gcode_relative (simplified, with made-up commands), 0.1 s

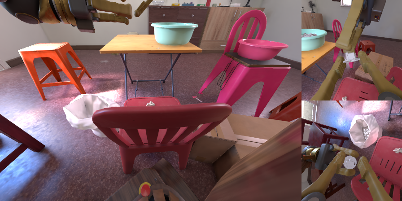R 493 -237 688, 47 50 -73, -39 -63 -68, 31. L 491 -210 662, -27 -96 -9, -92 23 31, 30. Camera 150 -50 663, 61 -46 -65, -59 -81 1

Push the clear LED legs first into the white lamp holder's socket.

T1 G91 G1 X4.6 Y-10.5 Z-2.0 A-2.0 B-0.9 C-2.3 S30.5
T2 G91 G1 X0.0 Y0.0 Z0.0 A0.0 B0.0 C0.0 S0.0
